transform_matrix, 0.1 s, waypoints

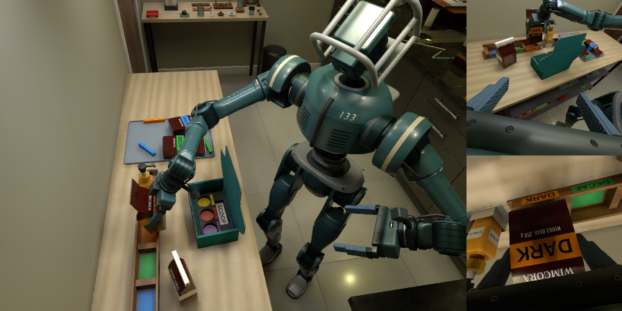R 623 -242 164, 40 -28 -87, 55 83 -1, 95. L 356 243 351, 29 -81 -51, -94 -34 0, 110. Base. Camera 850 321 997, -50 -49 -72, -73 68 5
right matrix: -0.727 0.555 0.404 0.623 0.477 0.832 -0.283 -0.242 -0.493 -0.013 -0.870 0.164; gripper: 0.095
left matrix: 0.174 -0.941 0.291 0.356 -0.478 -0.339 -0.810 0.243 0.861 0.002 -0.509 0.351; gripper: 0.110
base: 0.000 0.000 0.000

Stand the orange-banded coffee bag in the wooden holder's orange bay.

right matrix: -0.675 0.559 0.482 0.627 0.443 0.829 -0.342 -0.243 -0.590 -0.017 -0.807 0.159; gripper: 0.091
left matrix: 0.173 -0.941 0.291 0.356 -0.478 -0.339 -0.811 0.243 0.861 0.002 -0.508 0.351
